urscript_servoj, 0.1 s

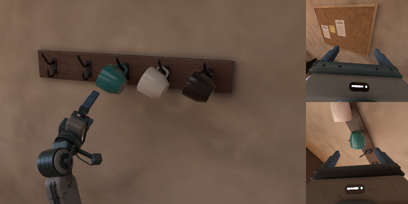R joints 57 37 120 22 -59 -45, 616 -388 1578, 91 -1 42, 38 42 -83, 110. L joints 68 107 129 -107 83 45, 326 517 1611, 91 41 -7, 41 -91 -6, 110. Torso joints 815. Camera -342 -954 1917, 89 35 -28, 36 -93 -1
servoj([0.9944, 0.6372, 2.0911, 0.3756, -1.0264, -0.7814]) # right
rq_move(0) # right
servoj([1.1859, 1.8660, 2.2497, -1.8590, 1.4418, 0.7832]) # left
rq_move(0) # left
set_torso([0.815])

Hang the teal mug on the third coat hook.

halt
